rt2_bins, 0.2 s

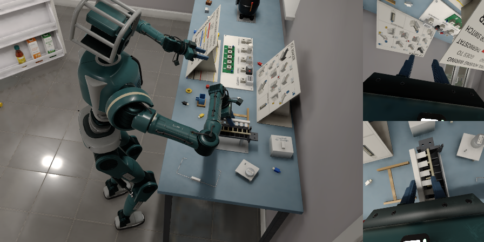R 548 -217 141, 42 -24 -87, -50 -87 0, 37. L 552 145 268, 90 -15 -41, 16 99 0, 44. Base. Camera -149 -1064 1371, 29 58 -76, 92 -38 6

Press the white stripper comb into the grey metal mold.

0 128 128 122 128 128 128 253 128 128 128 128 128 128 152 128 128 128
